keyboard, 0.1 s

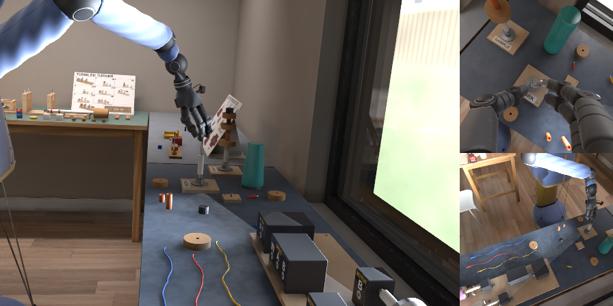R -90 320 1690, 33 92 19, 62 -7 -78, 31, tips 0 -27 176, 15 26 178, -15 26 178. Base. Camera 529, 2 22 97, 100 -7 0

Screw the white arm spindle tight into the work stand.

> d3 r9 w1 k4 q5 j2
